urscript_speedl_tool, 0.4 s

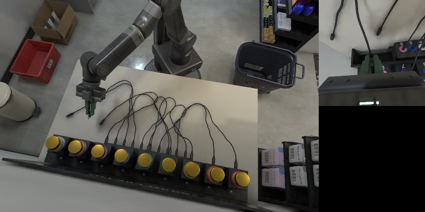R -299 775 257, -20 70 -68, 96 0 -27, 10. Base. Camera 882, 1 94 35, 100 -1 0

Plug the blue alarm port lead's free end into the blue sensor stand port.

speedl(in_tool([-0.009, 0.189, -0.105, -0.05, 0.00, -0.06]), a=5)
rq_move(255)
set_base([0.000, 0.000, 0.000])
